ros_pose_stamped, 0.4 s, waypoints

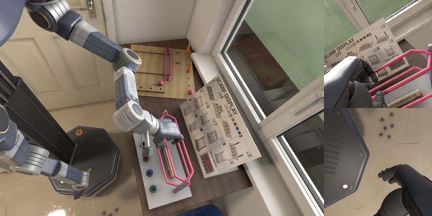R 66 -225 464, -81 12 -58, 50 -38 -78, 96, tips 15 -12 123, 21 106 124, 4 106 125, -13 107 122, -28 104 102. L 541 -114 1008, 14 -11 -98, -93 -35 -9, 10, tips 17 -29 107, 18 -65 108, 7 -43 74, -10 -40 65, -22 -39 58. Base. Camera 459 -356 1656, 6 52 -85, 99 8 12
right_pose: {position: {x: 0.0663, y: -0.2247, z: 0.4637}, orientation: {x: -0.753, y: -0.471, z: 0.350, w: 0.297}}
right_gripper: {position: 0.0960}
right_thumb: {thumb_x: 0.0150, thumb_y: -0.0121, thumb_z: 0.1231}
right_index: {index_x: 0.0211, index_y: 0.1057, index_z: 0.1242}
right_middle: {middle_x: 0.0040, middle_y: 0.1063, middle_z: 0.1253}
right_ring: {ring_x: -0.0125, ring_y: 0.1067, ring_z: 0.1216}
right_little: {little_x: -0.0282, little_y: 0.1044, little_z: 0.1022}
left_pose: {position: {x: 0.5409, y: -0.1140, z: 1.0082}, orientation: {x: 0.816, y: -0.571, z: 0.089, w: 0.006}}
left_gripper: {position: 0.0099}
left_thumb: {thumb_x: 0.0172, thumb_y: -0.0293, thumb_z: 0.1067}
left_index: {index_x: 0.0176, index_y: -0.0648, index_z: 0.1082}
left_middle: {middle_x: 0.0065, middle_y: -0.0434, middle_z: 0.0737}
left_ring: {ring_x: -0.0099, ring_y: -0.0403, ring_z: 0.0653}
left_little: {little_x: -0.0217, little_y: -0.0393, little_z: 0.0580}
base: {forward: 0.0000, left: 0.0000, turn_left: 0.000}

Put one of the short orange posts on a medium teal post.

right_pose: {position: {x: 0.0663, y: -0.2247, z: 0.4635}, orientation: {x: -0.754, y: -0.471, z: 0.350, w: 0.296}}
right_thumb: {thumb_x: 0.0149, thumb_y: -0.0120, thumb_z: 0.1231}
left_pose: {position: {x: 0.5407, y: -0.1143, z: 1.0115}, orientation: {x: 0.816, y: -0.572, z: 0.089, w: 0.006}}
left_gripper: {position: 0.0196}
left_thumb: {thumb_x: 0.0172, thumb_y: -0.0203, thumb_z: 0.1147}
left_index: {index_x: 0.0166, index_y: -0.0758, index_z: 0.1122}
left_middle: {middle_x: 0.0055, middle_y: -0.0444, middle_z: 0.0787}
left_ring: {ring_x: -0.0099, ring_y: -0.0405, ring_z: 0.0688}
left_little: {little_x: -0.0207, little_y: -0.0393, little_z: 0.0594}
base: {forward: -0.0001, left: 0.0000, turn_left: 0.000}
